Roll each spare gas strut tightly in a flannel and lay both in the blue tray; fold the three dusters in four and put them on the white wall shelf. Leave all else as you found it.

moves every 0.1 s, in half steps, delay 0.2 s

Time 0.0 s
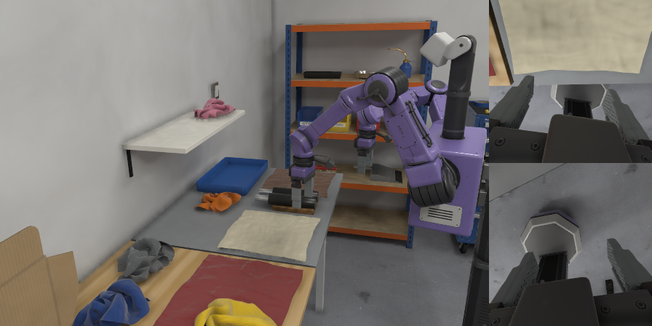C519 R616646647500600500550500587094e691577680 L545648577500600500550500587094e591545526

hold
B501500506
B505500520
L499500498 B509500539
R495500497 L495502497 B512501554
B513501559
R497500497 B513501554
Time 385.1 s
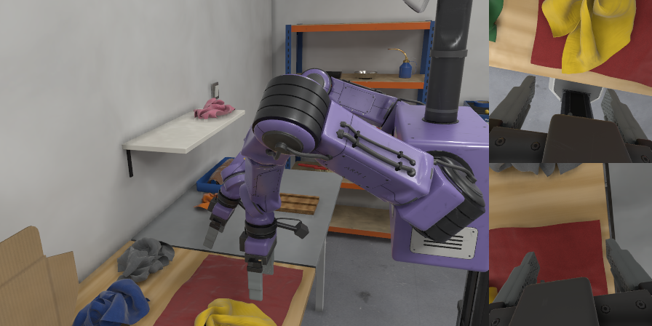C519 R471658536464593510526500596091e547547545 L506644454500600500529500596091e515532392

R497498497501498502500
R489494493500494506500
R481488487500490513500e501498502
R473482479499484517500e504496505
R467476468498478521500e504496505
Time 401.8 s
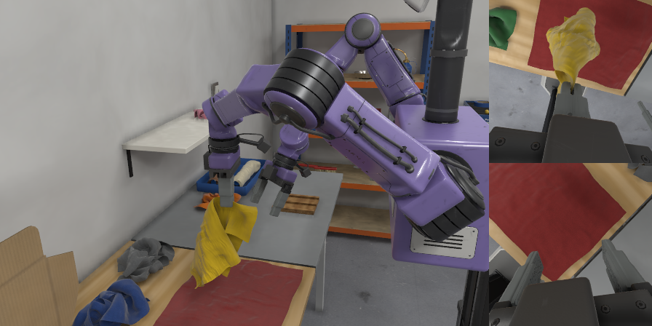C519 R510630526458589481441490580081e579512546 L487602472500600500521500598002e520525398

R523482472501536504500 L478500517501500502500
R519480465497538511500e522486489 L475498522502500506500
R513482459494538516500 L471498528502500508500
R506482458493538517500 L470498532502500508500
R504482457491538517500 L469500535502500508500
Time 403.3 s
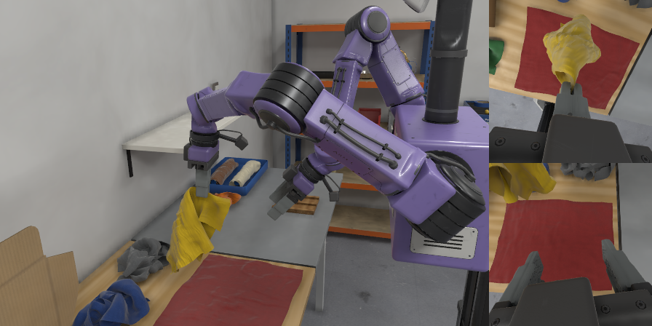C519 R515619503432572513514495599081e578508532 L470602488490599503521499598002e517531415

L491500511
hold
hold
hold
hold
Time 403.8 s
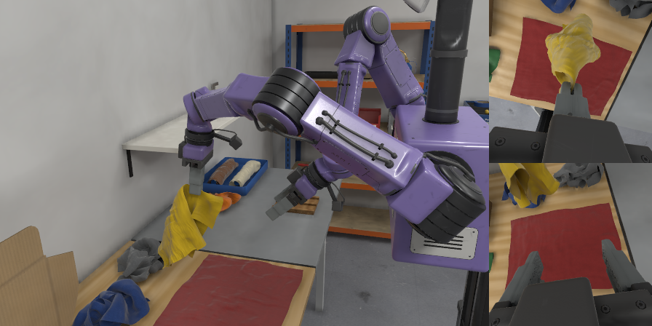C519 R515617497429567522530500596081e576508524 L466601491487599504521499598002e517533419

hold
hold
hold
hold
hold
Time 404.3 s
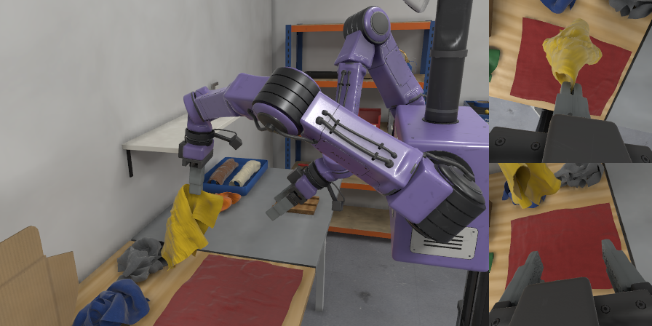C519 R515617497429567522529500596081e576508524 L466601492487599504521499598002e517533419

hold
hold
hold
hold
hold
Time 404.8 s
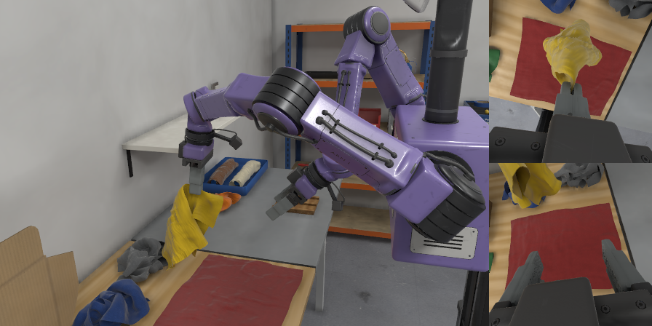C519 R515617497429567522529500596081e576508524 L466601492487599504521499598002e517533419

hold
hold
hold
hold
hold
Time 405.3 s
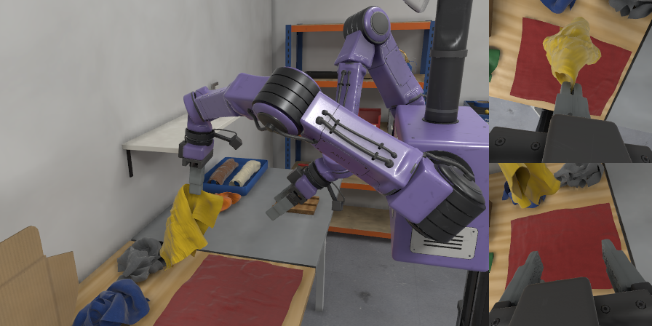C519 R515617498429567522529500596081e576508524 L466601492487599504521499598002e517533419

hold
hold
hold
hold
hold
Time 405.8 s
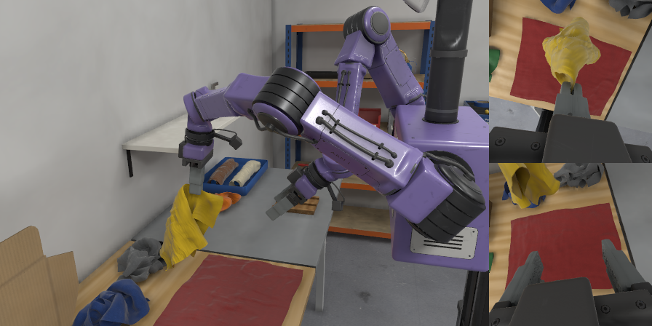C519 R515617497429567522529500596081e576508524 L466601492487599504521499598002e517533419

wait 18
R471516494503496511494
R442532488505490524500e443536448
R419544483507486531495e416560444
R413548481507484536500e406576459
R412550479507484536495e406588472
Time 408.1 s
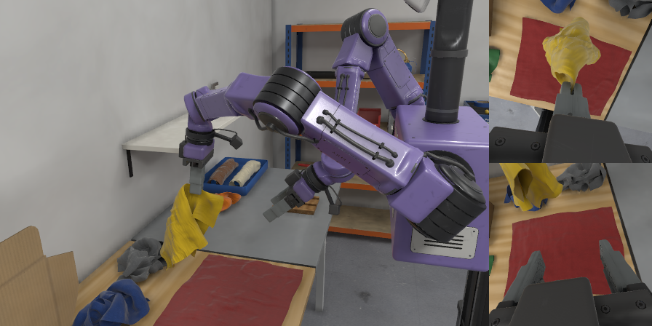C519 R512619497425563521528500596075e572510520 L467601492486599504521499598002e517533419

R414550480507484536500e413596481
R419546481507484536495e421600486
R422544484507484536500e431602494
R428542489505488532500e441598505
R431540494504492526495e449594520
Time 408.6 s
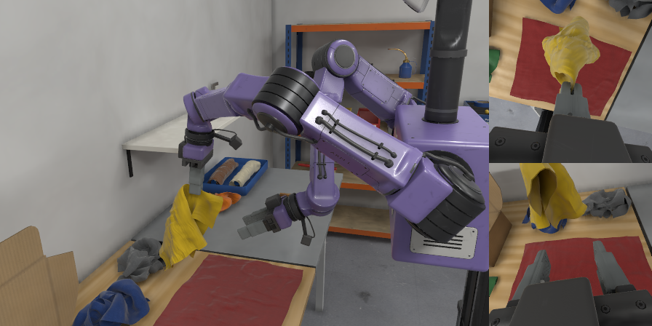C519 R493629493410542515517500599060e553528514 L466601492486599504521499598002e517533419

R435536499503494522500e459588525
R438534502503494522497e466582527
R441530505502494520500e473578523
R444526507502496520500e478574525
R445522506e484568536
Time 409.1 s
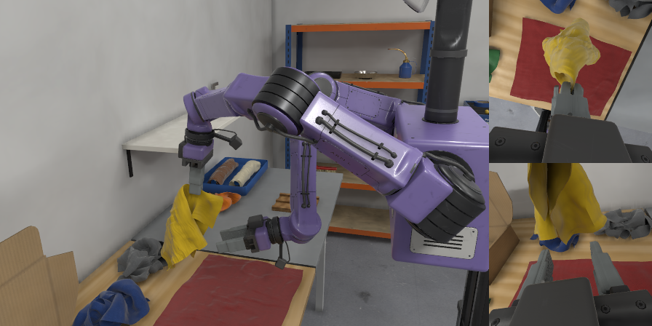C519 R479637492403523510510500599052e543547517 L466602492487599504521499598002e517533419

R447520506e489558539
R450514507e493542533
R452510506e496532520
R452506506e498524513
R455506503e498520509
